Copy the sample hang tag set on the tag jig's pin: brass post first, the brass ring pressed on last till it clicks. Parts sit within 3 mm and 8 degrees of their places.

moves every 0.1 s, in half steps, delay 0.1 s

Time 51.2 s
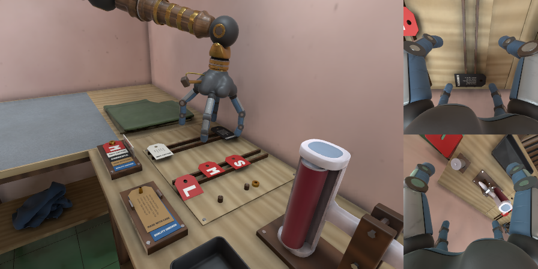C527 R577511287500600500451500587196t500390679i609500679m500609679r391500679e525455197 L507577422490599493402491520163t500592679i591500679m500409679r409500679e419482463

hold
hold
L498504500
L498510500
L498518500
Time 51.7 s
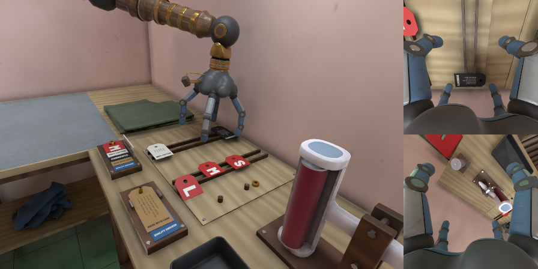C527 R577511287500600500451500587196t500390679i609500679m500609679r391500679e525455197 L508577422489599493402491520163t500592679i591500679m500409679r409500679e420482462

L498522500
L498518500
L498512500e506502496
L496506500
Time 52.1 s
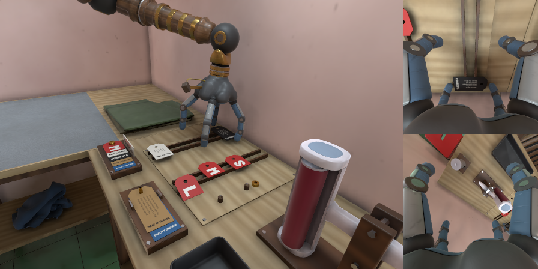C527 R577511287500600500451500587196t500390679i609500679m500609679r391500679e525455197 L508582422489599493402491520163t500592679i591500679m500409679r409500679e420485461

L496504502
hold
hold
L498498500
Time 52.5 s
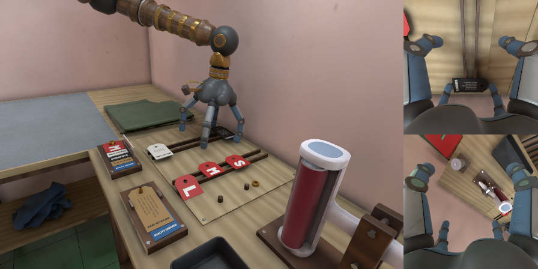C527 R577511287500600500451500587196t500390679i609500679m500609679r391500679e525455197 L508583422489599493402491520163t500592679i591500679m500409679r409500679e420485461

hold
Lt500493500i497500500m500503500r503500500
L500498502t500488500i492500500m500509500r508500500
Lt500486500i488500500m500513500r512500500
Lt500492500i488500500m500513500r512500500
Li495500500m499500500r500499500
Lt500498500i495500500m498498500r498498500
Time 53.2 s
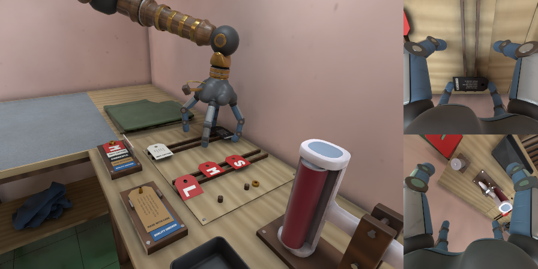C527 R577511287500600500451500587196t500390679i609500679m500609679r391500679e525455197 L508583422489599493402491520140t500578679i581500679m502418679r417502679e420485461

Lt500508500i498500500m498503500r503498500
Lt500507500i497500500m499507500r506499500
Li498500500
L498494502
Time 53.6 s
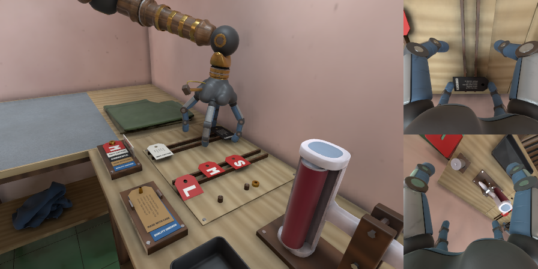C527 R577511287500600500451500587196t500390679i609500679m500609679r391500679e525455197 L508583422489599493402491520146t500583679i577500679m501417678r416501678e420485461

L498488502
L498482500
L496476498
L491466489
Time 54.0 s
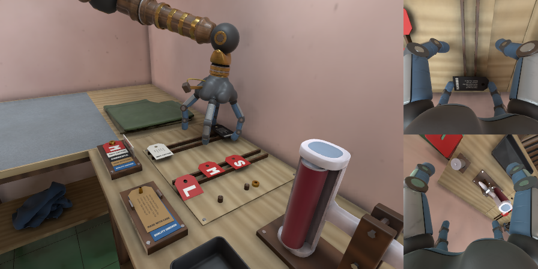C527 R577511287500600500451500587196t500390679i609500679m500609679r391500679e525455197 L508581422489599493402491520146t500584679i576500679m502419678r417502678e420484462

L484462475
L470468446e498488504
L455478421498500500500e498494502
L450488410e498504500
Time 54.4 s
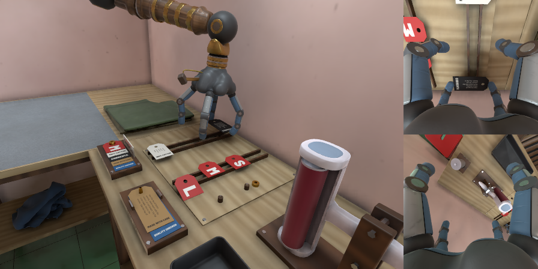C527 R577511287500600500451500587196t500390679i609500679m500609679r391500679e525455197 L504574415490599494402491520146t500584679i576500679m502419678r417502678e419481463

L448496408e506512494
L448500408e513514491
L448500410
L448498410
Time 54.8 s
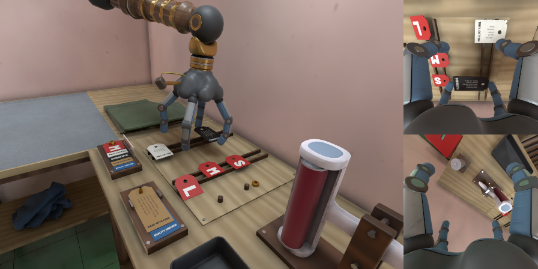C527 R577511287500600500451500587196t500390679i609500679m500609679r391500679e525455197 L493572395490599493402492520146t500584679i576500679m502419678r417502678e419482463

L448498408498500500500
L450500408e525520482
L450500408e529520480
L448500408498502500500e534522474
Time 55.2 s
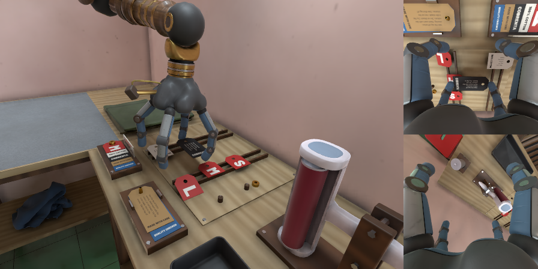C527 R577511287500600500451500587196t500390679i609500679m500609679r391500679e525455197 L482572375491599493402492520146t500584679i576500679m502419678r417502678e424486459

L448498408e536526470
L448498410498500500500e538528467
L450500410e541530463
L453502419e539530461
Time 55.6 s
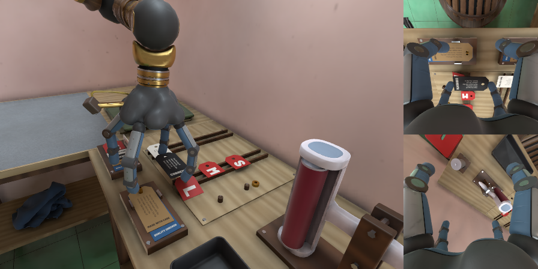C527 R577511287500600500451500587196t500390679i609500679m500609679r391500679e526455198 L471572354491599493402493520146t500584679i576500679m502419678r417502678e432492452

L461502431498500500500e533526464
L469504450e522524471
L478508466e515516481
L485510479
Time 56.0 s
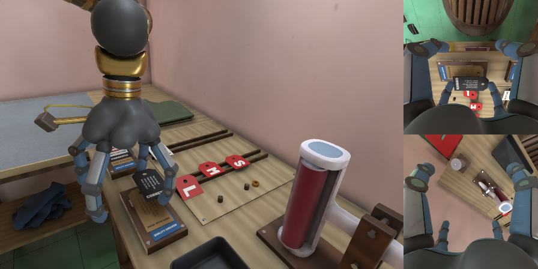C527 R577511287500600500451500587196t500390679i609500679m500609679r391500679e526455198 L463573338491599492402493520146t500584679i576500679m502419678r417502678e440497444

L493510489498500500500
L496508496
L496506500
L496504502
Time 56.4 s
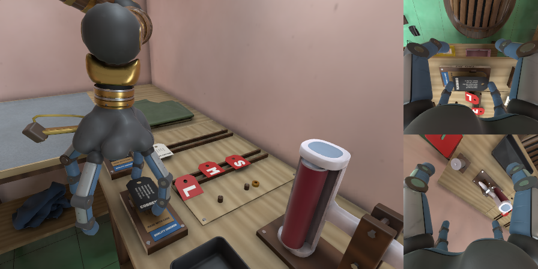C527 R577511287500600500451500587196t500390679i609500679m500609679r391500679e526455198 L461575335491599491402493520146t500584679i576500679m502419678r417502678e441500442

L498502502
hold
L498500500
hold
hold
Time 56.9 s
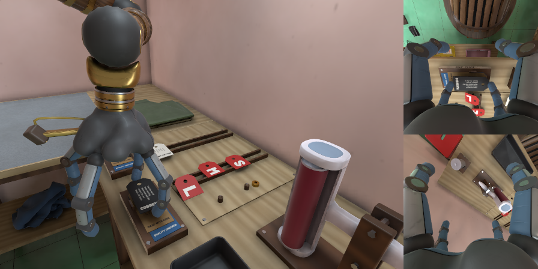C527 R577511287500600500451500587196t500390679i609500679m500609679r391500679e526455198 L461576335491599491402493520146t500584679i576500679m502419678r417502678e441500442

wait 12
L498502500
L498504500500500498500
L498506500502498496500
L500506498
L500504498500498498500
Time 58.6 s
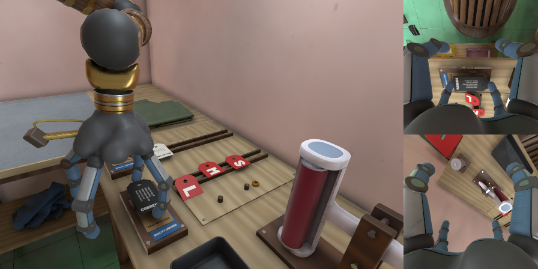C527 R577511287500600500451500587196t500390679i609500679m500609679r391500679e526455198 L461577335492599492402494519146t500584679i576500679m502419678r417502678e441501441

L498502500500498498500
L498502502
L498504502
L498506500
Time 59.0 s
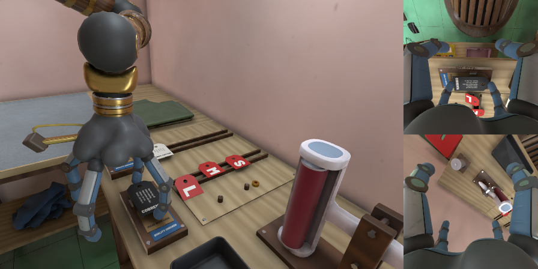C527 R577511287500600500451500587196t500390679i609500679m500609679r391500679e526455198 L461578335493599492402495518146t500584679i576500679m502419678r417502678e441501441

L498506500
hold
L498502502
hold
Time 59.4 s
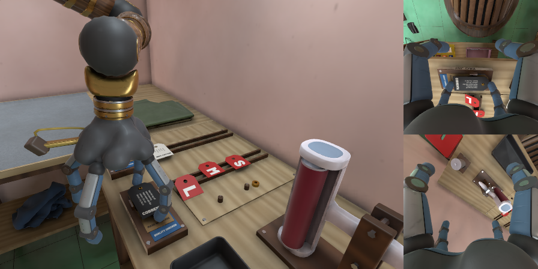C527 R577511287500600500451500587196t500390679i609500679m500609679r391500679e526455198 L462579335493599492402495518146t500584679i576500679m502419678r417502678e440502441

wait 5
Lt500501500i501500500m498503500r503498500
L496500500t500504501i507500501m498497501r498498501
Lt500507500i514500500m498491500r492498500
L496498500t500507500i516500500m498489500r491498500
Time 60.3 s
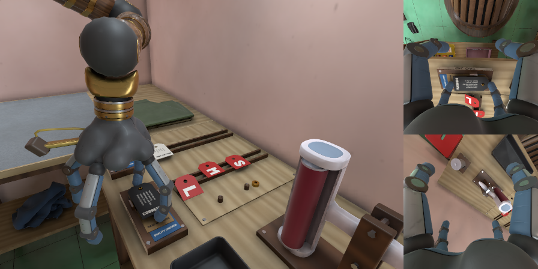C527 R577511287500600500451500587196t500390679i609500679m500609679r391500679e526455198 L462580335493599492402495518148t500585679i577500679m502418679r417502679e440502441

Lm499491500r492499500
Lr496499500
Lt500501500m500498500
hold
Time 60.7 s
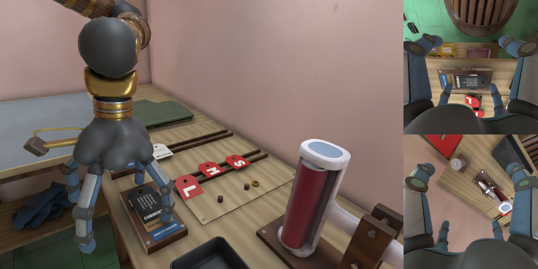C527 R577511287500600500451500587196t500390679i609500679m500609679r391500679e526455198 L461580335493599492402495518166t500592679i593500679m500407679r407500679e440502441

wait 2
L498496500
L498490500
L496482500
L496476500
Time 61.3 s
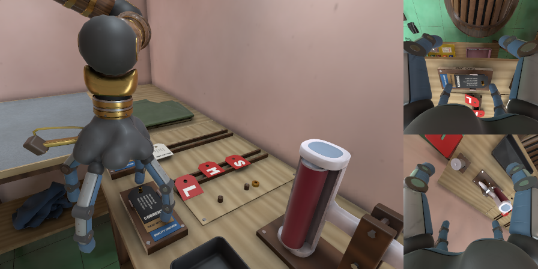C527 R577511287500600500451500587196t500390679i609500679m500609679r391500679e526455198 L461579335493599492402495518166t500593679i593500679m500407679r407500679e441502441

L496478500
L496484500
L498488500
L498490500
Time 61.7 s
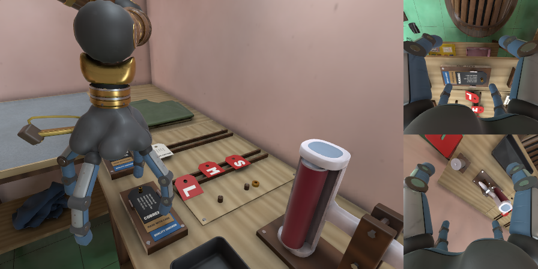C527 R577511287500600500451500587196t500390679i609500679m500609679r391500679e526455198 L461574335493599492402495518166t500593679i593500679m500407679r407500679e441500441

hold
hold
hold
L498492504502500498500t500494500i495500500m500505500r505500500
L499486510t500488500i490500500m500511500r511500500
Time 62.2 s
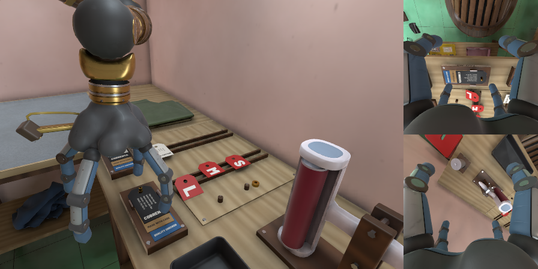C527 R577511287500600500451500587196t500390679i609500679m500609679r391500679e526455198 L461573334493599492402495518166t500593679i593500679m500407679r407500679e442500441

L502486522502500498500t500488500i489500500m500512500r512500500
L507490539502500496500i489500500m500512500r512500500e482476527
L514492561502500496500t500497500i495500500m500505500r505500500e467468542
L519496579504500496500t500497500i495500500m500505500r505500500e454466551
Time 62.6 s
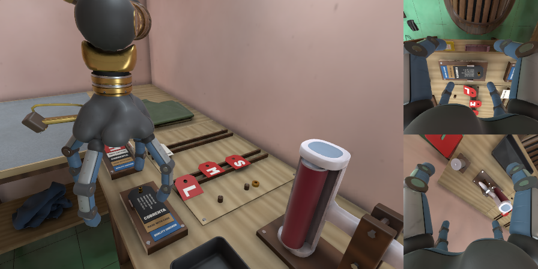C527 R577511287500600500451500587196t500390679i609500679m500609679r391500679e526455198 L463571339495600494402497518142t500580679i582500679m500419679r419500679e440496444

L520498588504500496500t500504500i496500500m500505500r505500500e446466552
L520498588504500494500t500492500i479500498m500522498r522500498e445466548
L520498588504500494500t500499500i498500500m500501500r500501500
L520498588504500494500t500491500i492500500m500507500r506500500
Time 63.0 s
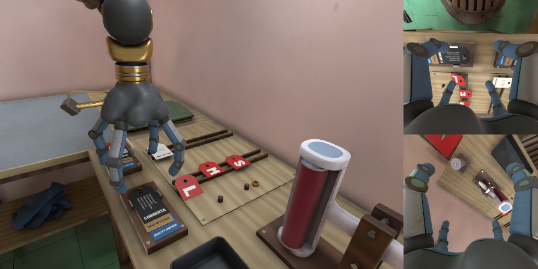C527 R577511287500600500451500587196t500390679i609500679m500609679r391500679e526455198 L468570358499600496402499518133t500580679i574500679m500428679r428500679e428489456

L520500588506500494500t500501500i509500501m500490501r489500501
L520500590506500494500i506500500
L520498588504500494500m500493500e450470529
L520498588506500494500e456468525
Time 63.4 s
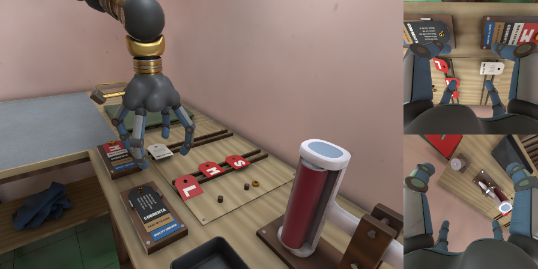C527 R577511287500600500451500587196t500390679i609500679m500609679r391500679e525455197 L473570378503600500402503519129t500575679i573500679m500427679r426500679e415483464

L522502588506500494500e456476521
L520506584504500494500e459480517
L514512563504500494500
L507518541506500494500
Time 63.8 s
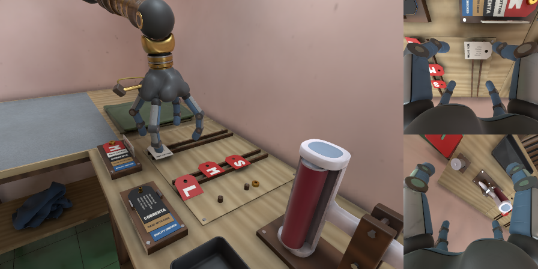C527 R577511287500600500451500587196t500390679i609500679m500609679r391500679e525455197 L478571397507600503402506519133t500576679i576500679m500424679r424500679e405477469

L503518520504500494500
L500516506504500494500
L498512500504500494500
L496510500
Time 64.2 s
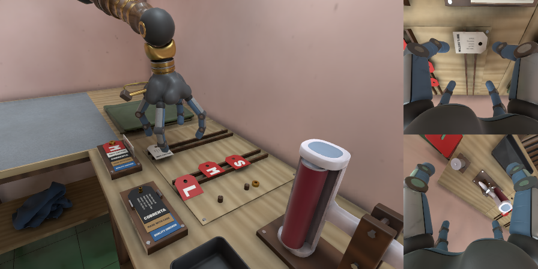C527 R577511287500600500451500587196t500390679i609500679m500609679r391500679e525455197 L480575403510599507402509519133t500576679i576500679m500424679r424500679e402478470

L496506500502500498500
L498502500502500496500
L498500500
hold
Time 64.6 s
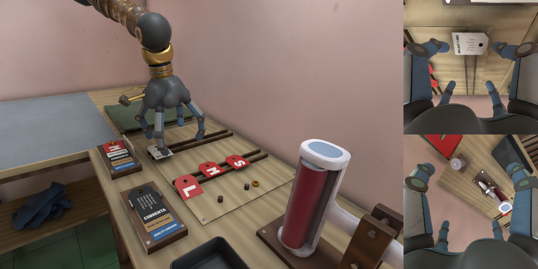C527 R577511287500600500451500587196t500390679i609500679m500609679r391500679e525455198 L480577403513599508403511520133t500576679i576500679m500424679r424500679e401479470

hold
L498504500
L500512500
L500518500
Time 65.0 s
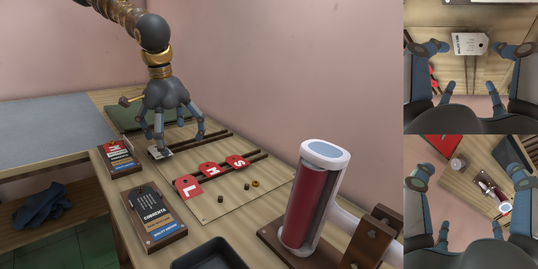C527 R577511287500600500451500587196t500390679i609500679m500609679r391500679e525455198 L480577403513599509403511520133t500576679i576500679m500424679r424500679e401479470

L498520502
L498518502500502500500
L498512500
L498508500
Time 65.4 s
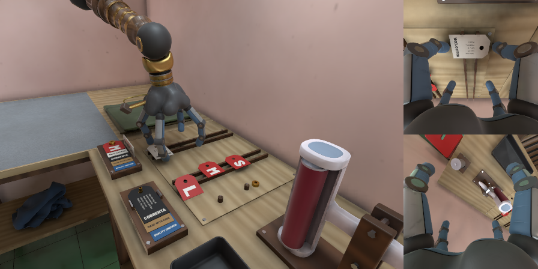C527 R577511287500600500451500587196t500390679i609500679m500609679r391500679e525455198 L480582403513599508403511521133t500576679i576500679m500424679r424500679e401482469

L498506500
hold
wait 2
Lt500495500i494500500m500506500r505500500
L496498500t500489500i489500500m500511500r511500500
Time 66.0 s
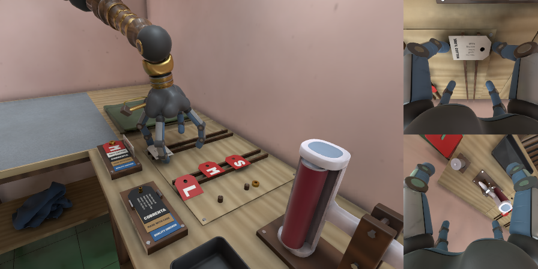C527 R577511287500600500451500587196t500390679i609500679m500609679r391500679e525455198 L480583403513599508403511521133t500576679i576500679m500424679r424500679e401483469

Lt500488500i488500500m500512500r512500500
L496500500t500488500i489500500m500512500r512500500
Lt500500499i498501500m500501500r501500500
Li499503500
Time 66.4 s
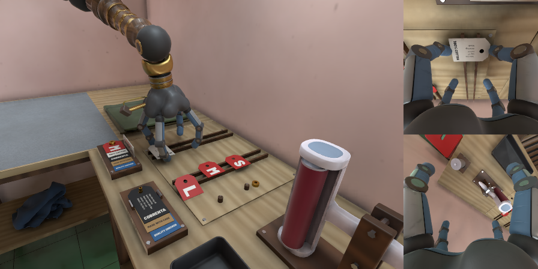C527 R577511287500600500451500587196t500390679i609500679m500609679r391500679e525455198 L480583403513599508403511521109t500566680i567497679m500437679r437500679e401483469

L498498500
Lt500499500
L498494500
L498488500e508486501
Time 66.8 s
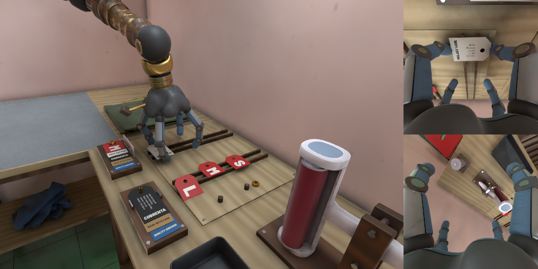C527 R577511287500600500451500587196t500390679i609500679m500609679r391500679e525455198 L480583403513599508403511521115t500569679i568499679m500434679r434500679e401483469

L498482500e508484501
L496476498
L497468488
L498462472
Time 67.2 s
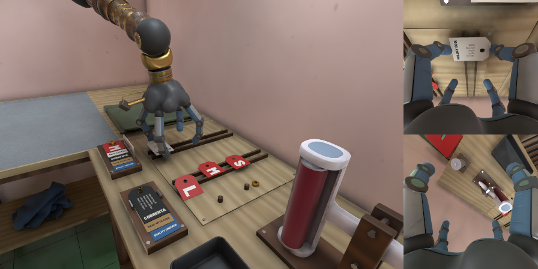C527 R577511287500600500451500587196t500390679i609500679m500609679r391500679e525455197 L480578403513599509403511520115t500569679i568499679m500434679r434500679e402480469

L500466440
L502476410498500500500e568514475
L501490398e579526465
L499496396498500498500e579532457
